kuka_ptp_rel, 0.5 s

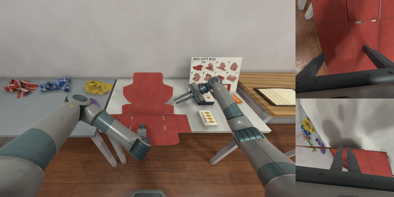R joints 45 31 -24 71 -89 92 -127, 689 -206 887, 0 80 -60, -56 -49 -66, 15. L joints 71 15 -118 127 -158 98 33, 482 33 772, 62 0 -78, 78 1 62, 128. Torso joints 707. Base. Head 0 43. Camera 136 -1 1437, 73 0 -69, 1 -100 0

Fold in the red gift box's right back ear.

R: PTP_REL {A1 0.18, A2 -0.43, A3 -1.03, A4 -1.20, A5 -1.06, A6 -0.66, A7 -5.58}
R: GRIP(0.2)
